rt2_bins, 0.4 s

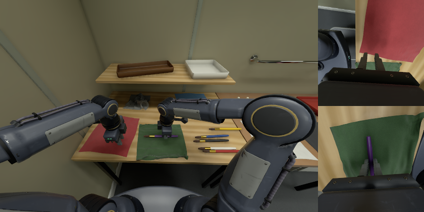R 393 -37 16, 0 0 -100, -100 0 0, 14. L 327 188 80, 0 0 -100, 100 0 0, 21. Base. Head 0 42. Camera 55 0 550, 74 0 -67, 0 -100 0

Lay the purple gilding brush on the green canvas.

0 128 128 129 128 128 128 188 128 128 128 128 128 128 206 128 128 128 128 128
